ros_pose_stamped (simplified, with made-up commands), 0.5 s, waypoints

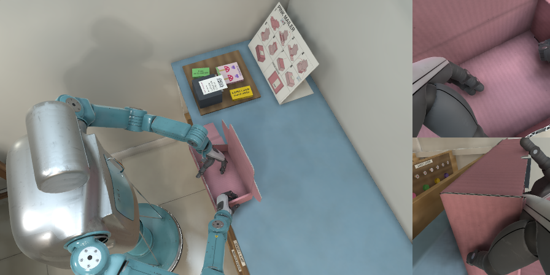R 509 -126 25, 67 3 -74, -4 100 0, 3, tips 14 37 123, 21 55 124, 4 56 124. L 461 21 43, -37 -38 -85, -91 -5 42, 96, tips 15 18 121, 21 -96 126, 5 -101 125. Base. Camera 329 -441 1354, 11 43 -90, 94 -33 -4
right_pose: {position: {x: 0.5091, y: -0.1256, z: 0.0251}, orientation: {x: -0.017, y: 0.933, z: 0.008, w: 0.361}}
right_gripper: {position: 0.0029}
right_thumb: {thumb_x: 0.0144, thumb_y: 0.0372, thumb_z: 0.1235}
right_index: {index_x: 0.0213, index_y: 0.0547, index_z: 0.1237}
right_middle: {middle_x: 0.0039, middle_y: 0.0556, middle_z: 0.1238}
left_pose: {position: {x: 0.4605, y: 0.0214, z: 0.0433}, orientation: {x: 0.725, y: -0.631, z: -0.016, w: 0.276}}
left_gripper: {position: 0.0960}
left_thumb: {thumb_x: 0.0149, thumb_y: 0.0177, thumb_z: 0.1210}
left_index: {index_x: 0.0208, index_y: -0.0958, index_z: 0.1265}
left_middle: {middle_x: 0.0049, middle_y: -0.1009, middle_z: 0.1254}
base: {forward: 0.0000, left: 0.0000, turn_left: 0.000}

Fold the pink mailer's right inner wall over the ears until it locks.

right_pose: {position: {x: 0.5105, y: -0.1280, z: 0.0184}, orientation: {x: -0.039, y: 0.929, z: -0.023, w: 0.368}}
right_gripper: {position: 0.0000}
right_thumb: {thumb_x: 0.0204, thumb_y: 0.0750, thumb_z: 0.1022}
right_index: {index_x: 0.0199, index_y: 0.0349, index_z: 0.1132}
right_middle: {middle_x: 0.0046, middle_y: 0.0453, middle_z: 0.1182}
left_pose: {position: {x: 0.4613, y: 0.0207, z: 0.0342}, orientation: {x: 0.727, y: -0.628, z: -0.020, w: 0.278}}
left_gripper: {position: 0.0860}
left_thumb: {thumb_x: 0.0151, thumb_y: -0.0001, thumb_z: 0.1262}
left_index: {index_x: 0.0208, index_y: -0.0966, index_z: 0.1269}
left_middle: {middle_x: 0.0046, middle_y: -0.1013, middle_z: 0.1259}
base: {forward: 0.0000, left: 0.0002, turn_left: 0.001}
